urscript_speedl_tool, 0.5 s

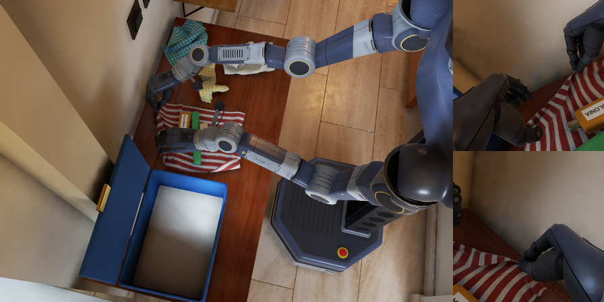R -210 1179 630, -26 90 -34, -93 -32 -15, 0, tips 16 40 125, 21 49 125, 7 46 125, -12 47 121, -28 49 109. L -147 1157 493, -34 93 12, 93 35 -7, 50, tips 15 -13 124, 21 -78 126, 4 -79 126, -12 -79 122, -28 -81 109. Base. Camera 1233, 2 93 37, 100 -2 0

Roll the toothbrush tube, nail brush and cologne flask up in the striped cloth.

speedl(in_tool([0.000, 0.000, 0.000, 0.00, 0.00, 0.00]), a=5) # right
rq_move(255) # right
set_thumb([0.000, 0.000, 0.000]) # right
set_index([0.000, 0.000, 0.000]) # right
set_middle([0.000, 0.000, 0.000]) # right
set_ring([0.000, 0.000, 0.000]) # right
set_little([0.000, 0.000, 0.000]) # right
speedl(in_tool([0.031, 0.091, -0.048, -0.40, -0.02, -0.18]), a=5) # left
rq_move(134) # left
set_thumb([0.000, -0.003, 0.000]) # left
set_index([0.000, 0.000, -0.002]) # left
set_middle([0.000, 0.001, 0.000]) # left
set_ring([0.000, 0.000, 0.000]) # left
set_little([0.000, 0.000, 0.000]) # left
set_base([0.000, 0.000, 0.000])
